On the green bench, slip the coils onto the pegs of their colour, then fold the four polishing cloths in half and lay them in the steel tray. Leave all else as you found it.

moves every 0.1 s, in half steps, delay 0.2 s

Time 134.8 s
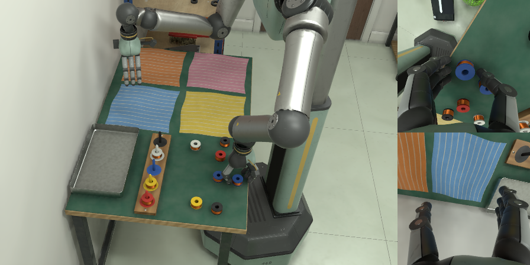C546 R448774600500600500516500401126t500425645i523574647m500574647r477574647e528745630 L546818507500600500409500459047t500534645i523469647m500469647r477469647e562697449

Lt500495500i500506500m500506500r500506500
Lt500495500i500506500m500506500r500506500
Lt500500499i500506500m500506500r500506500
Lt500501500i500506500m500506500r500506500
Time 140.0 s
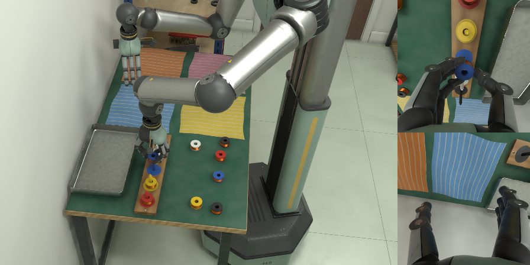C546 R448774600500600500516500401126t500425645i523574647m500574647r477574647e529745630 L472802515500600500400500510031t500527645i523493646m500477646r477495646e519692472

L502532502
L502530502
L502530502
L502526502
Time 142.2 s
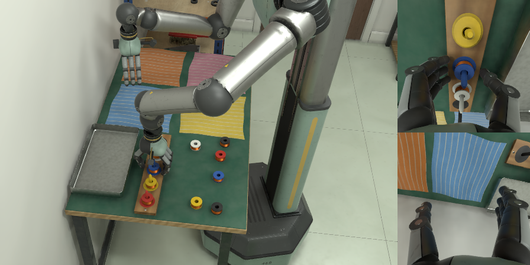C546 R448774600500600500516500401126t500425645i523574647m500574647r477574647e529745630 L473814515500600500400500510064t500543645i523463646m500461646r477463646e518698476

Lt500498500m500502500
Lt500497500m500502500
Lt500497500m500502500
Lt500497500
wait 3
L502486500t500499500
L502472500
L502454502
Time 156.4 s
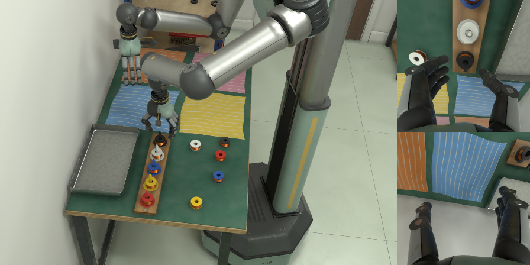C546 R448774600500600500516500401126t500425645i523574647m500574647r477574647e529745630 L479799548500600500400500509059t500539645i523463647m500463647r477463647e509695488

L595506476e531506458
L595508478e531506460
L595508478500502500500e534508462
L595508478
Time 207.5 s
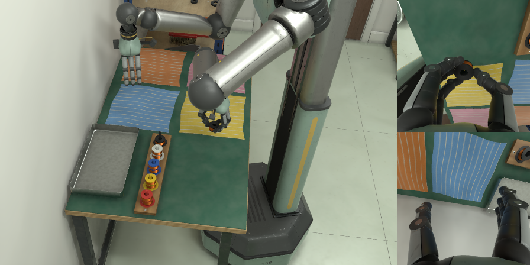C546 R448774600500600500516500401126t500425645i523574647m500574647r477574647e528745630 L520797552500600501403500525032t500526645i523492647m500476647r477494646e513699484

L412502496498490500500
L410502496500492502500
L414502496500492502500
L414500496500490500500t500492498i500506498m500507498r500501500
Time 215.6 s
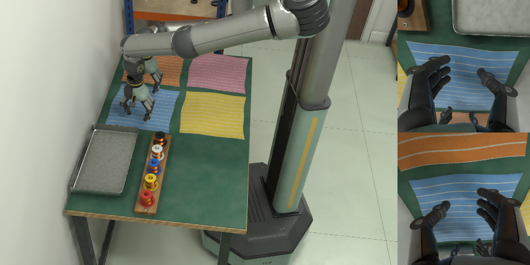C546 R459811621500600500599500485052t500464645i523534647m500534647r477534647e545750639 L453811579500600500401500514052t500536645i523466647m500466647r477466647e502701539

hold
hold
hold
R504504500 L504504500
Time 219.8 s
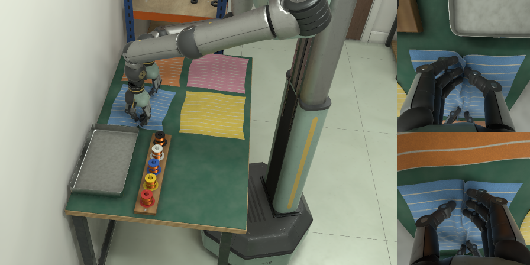C546 R461819622500600500599500486018t500476645i523514647m500511646r477502647e545750643 L453818579500600500401500515000t500507645i523481646m500489647r477494647e505705545

Rt500523489i500488495m500487495r500489494 Lt500486492i500508498m500511496r500510495
Rt500516492i500491497 Lt500478486i500513496m500517494r500514493
Rt500514494m500489496r500493497 Lt500476485i500513496m500518493r500515493
hold
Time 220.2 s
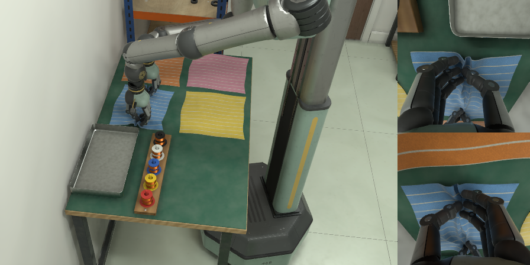C546 R460819621500600499599500486000t500491639i523501642m500507645r477494642e545750643 L453818579500600500401500515000t500503644i523485645m500487647r477497646e505705545

Ri500497500m500487495r500493498 Lt500484490m500518493
Rt500508497i500497500m500488495 Lt500484489
R502498498i500497500m500486495r500498500
Rt500508497i500497500m500485494 Lm500520492
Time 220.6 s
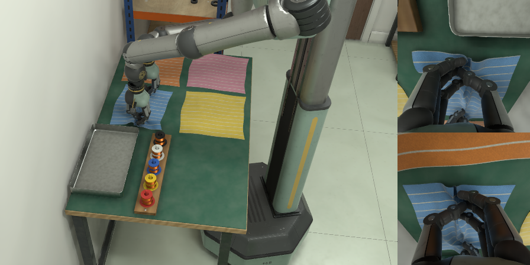C546 R460819622500600499599500486000t500498637i523497641m500506646r477489640e545750643 L453818579500600500401500515000t500496641i523496642m500487648r477506643e505705545

Rt500489507i500508505m500498500r500512506 Lt500485490
Rt500492507i500505505m500495500
Rm500494500 Lr500501500
R502498498t500497504 L504498498
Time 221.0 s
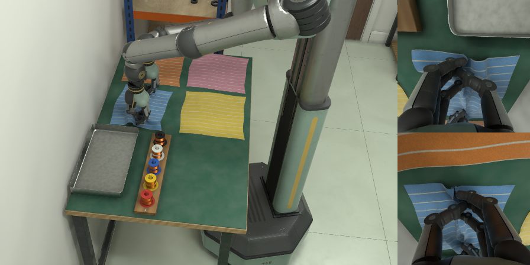C546 R460819622500600499599500486000t500495640i523499644m500506647r477493643e545750643 L453818579500600500401500515000t500494640i523496642m500486648r477511640e505705545

Rt500499503
Rt500500502 Lm500522491
Rt500501502
Rt500502501
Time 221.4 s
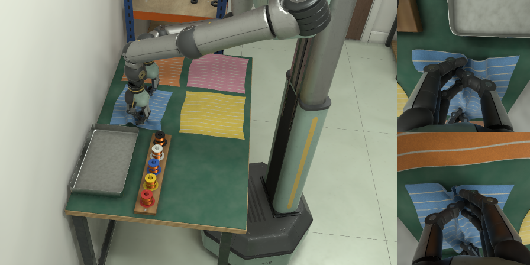C546 R460818622500600499599500486000t500494643i523501646m500506649r477500646e545750643 L453818579500600500401500515000t500494639i523496642m500486649r477511640e505705545

Rt500502501 Li500501499
Rt500503501
Li500501500
Rt500504498i500498499m500490495r500497499
Rt500513492i500492496m500484492r500492496
Rt500521487i500487494m500479490r500488494
Rt500521486i500489494m500478489r500490494
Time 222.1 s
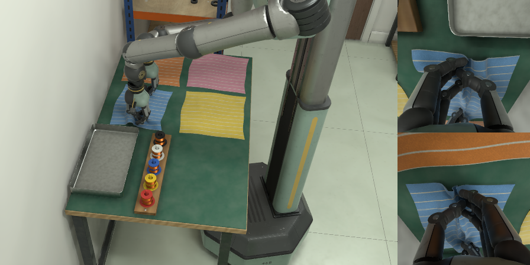C546 R460818622500600499599500486000t500497643i523498645m500507650r477497645e545750643 L453818579500600500401500515000t500494639i523497642m500486649r477511640e505705545

Rt500520488i500493497
Rt500518489r500498499
Ri500499500
hold
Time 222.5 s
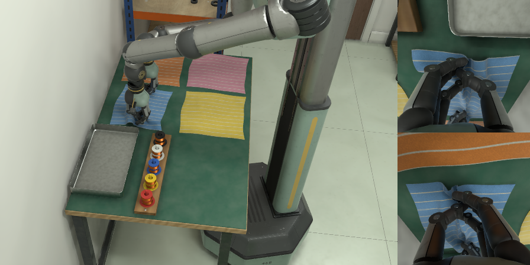C546 R460818622500600499599500486000t500501641i523488640m500509650r477488640e545750643 L453818579500600500401500515000t500494639i523497642m500486649r477511640e505705545

hold
Rt500518489
Rt500519488
hold
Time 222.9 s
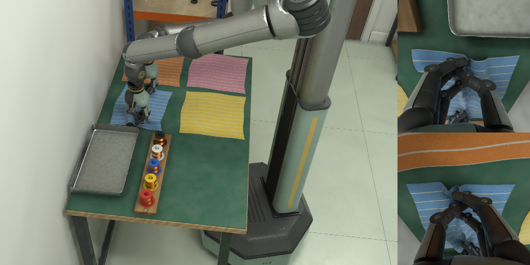C546 R460818622500600499599500486000t500501643i523487640m500509650r477488640e545750643 L453818579500600500401500515000t500494639i523497642m500486649r477511640e505705545

hold
hold
hold
hold
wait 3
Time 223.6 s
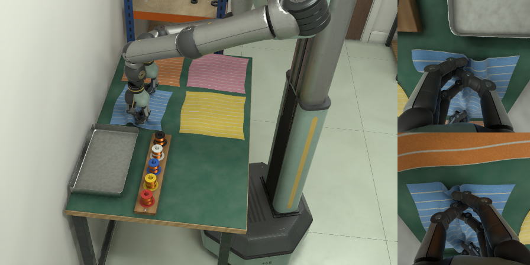C546 R460818622500600499599500486000t500501642i523487640m500510650r477488640e545750643 L453818579500600500401500515000t500494639i523497642m500486649r477511640e505705545

hold
hold
hold
hold
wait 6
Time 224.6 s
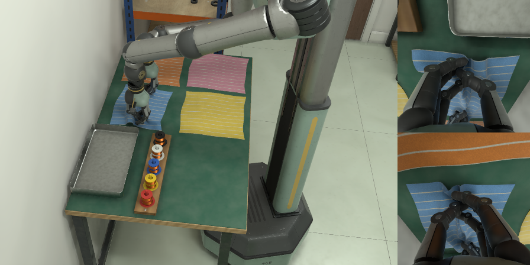C546 R460818622500600499599500486000t500502642i523487640m500510650r477488640e545750643 L453818579500600500401500515000t500494639i523497642m500486649r477511640e505705545

hold
hold
hold
hold
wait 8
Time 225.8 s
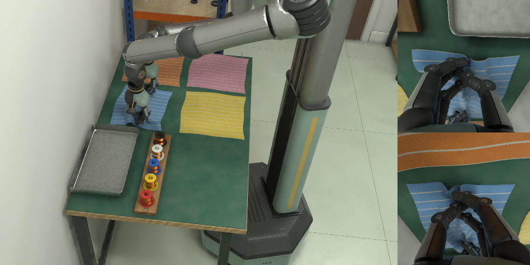C546 R460818622500600499599500486000t500503642i523487640m500511650r477488640e545750643 L453818579500600500401500515000t500494639i523497642m500486649r477511640e505705545

hold
hold
hold
hold
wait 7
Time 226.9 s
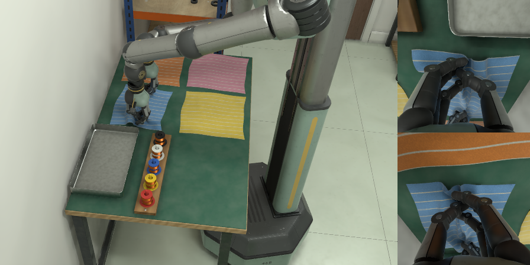C546 R460818622500600499599500486000t500503642i523487640m500511650r477488640e545750643 L453818579500600500401500515000t500494639i523497642m500486649r477511640e505705545

hold
R506496500 L504490498
R506488500 L504482498
R504482498 L502478498
R502478496 L504476498r500501500
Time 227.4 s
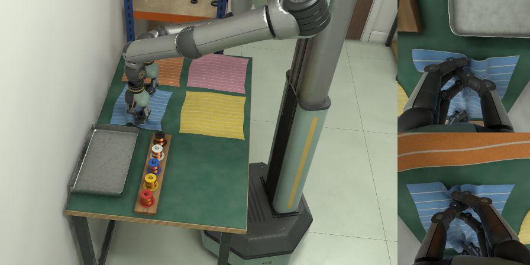C546 R460818622500600499599500486000t500502642i523487640m500511650r477488640e545750643 L453818579500600500401500515000t500493639i523497642m500485649r477511640e504705544

R500476498 L504474498
R502476500 L502476500
R502480498 L504480498t500496497i500496502m500518494r500492503
R502484498t500491503i500517506m500492496r500516506 L504482498t500501499i500494502m500514495r500490503
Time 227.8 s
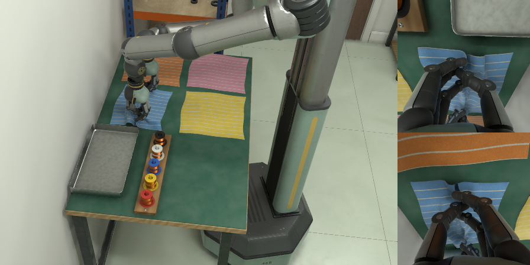C546 R460813622500600499599500486000t500503642i523487640m500512651r477488640e546750640 L453812579500600500401500515000t500493639i523497642m500485649r477512640e502701539

R500488498 L502488498t500506501i500492503m500511496r500489504
Ri500514505r500514505 Lt500507502i500492503m500509498r500492504
R502498500m500494497 Lt500507502i500494502m500506498r500494503
Rt500497501
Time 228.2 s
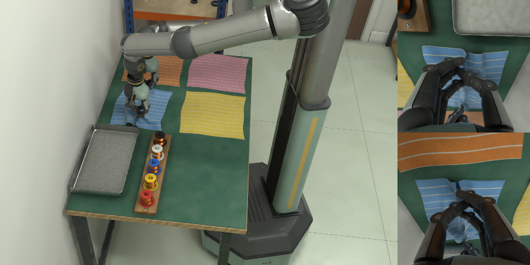C546 R460810622500600499599500486000t500498643i523501645m500510650r477500645e546750638 L453810579500600500401500515000t500499641i523491644m500488648r477502644e501700537

hold
Rt500500499
Rt500501499i500499500m500495498r500499500
Rt500502499 L504500500
Rt500503499m500494497
hold
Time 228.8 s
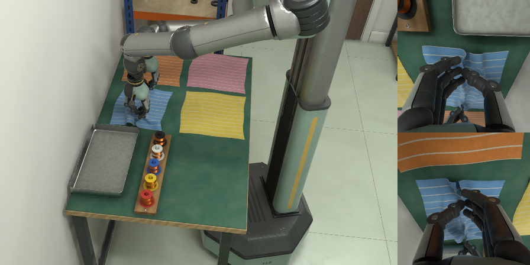C546 R460810622500600499599500486000t500494645i523504646m500508649r477504646e546750638 L453810579500600500401500515000t500504642i523486646m500490648r477498646e501700537

Rt500502500m500495498 Lm500504499
Rt500501499 Lt500500501
hold
Rt500501499m500495498 Lt500499500
Rt500502499
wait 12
Rm500496498
hold
hold
hold
Ri500499500
hold
Rt500501499
hold
hold
Lm500504498
Lt500501501i500498501m500502499r500498501
Lt500510504i500486504m500490503r500484506
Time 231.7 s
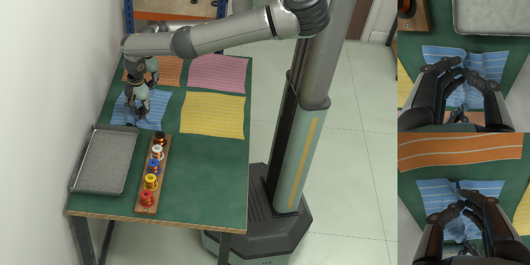C546 R460810622500600499599500486000t500494644i523502646m500508648r477503646e546750638 L453810579500600500401500515000t500504643i523486646m500491648r477498646e501700537

Lt500530509i500461505m500475505r500451507
Lt500557506i500435496m500451503r500418492
Lt500557501i500428481m500446497r500422482
Lt500543495m500460494
Lt500525493i500475484m500479493r500478487
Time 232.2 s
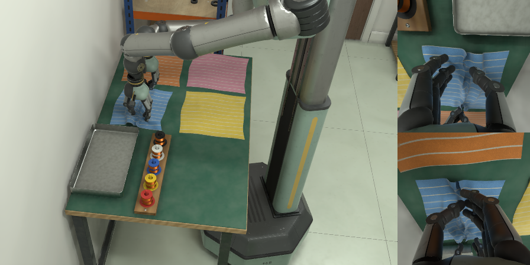C546 R460810622500600499599500486000t500494644i523502646m500508648r477503646e546750638 L453810579500600500401500515065t500539652i523437650m500456654r477438651e501700537

Lt500515494i500490492m500492496r500490492
Lt500509497r500492493
Rt500501500i500502500m500497499r500501500
Rt500488505i500514505m500510503r500518505
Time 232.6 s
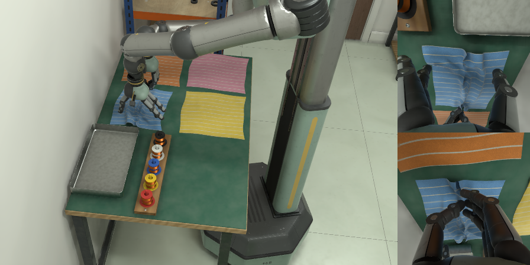C546 R460810622500600499599500486000t500494644i523502646m500508648r477503646e546750638 L453810579500600500401500515125t500570647i523402633m500428647r477403634e501700537

Rt500468509i500549507m500526506r500548507 Li500499499r500499499
Rt500445505i500582493m500555502r500581493
Rt500441498i500578482m500555497r500576482
Rt500456493i500551480m500540493r500550480
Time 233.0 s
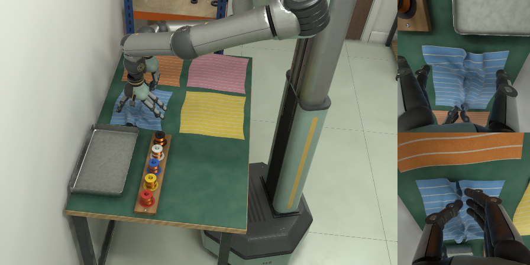C546 R460810622500600499599500486029t500477650i523531654m500524653r477533654e546750638 L453810579500600500401500515126t500576645i523398630m500426647r477398629e501700537

Rt500474493m500520494 Li500498498
Rt500488495i500512491r500511492
Rm500503498r500508494
Rt500500499i500505495m500498499 Lt500497500m500503500
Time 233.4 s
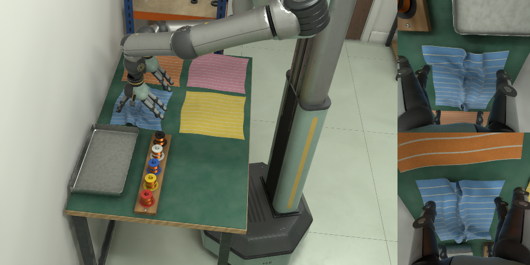C546 R460810622500600499599500486124t500429647i523595635m500571648r477595636e546750638 L453810579500600500401500515126t500576645i523399631m500426647r477398629e501700537

R502500500t500505499m500494499 L502500498t500493500i500498498m500506500
R502502498t500508500m500492500 L500502498t500491500m500509500
R502502498t500510499m500491499 L500502498t500490499m500510500
R500504500t500510500m500490500 L500502500t500490499i500498498m500510500
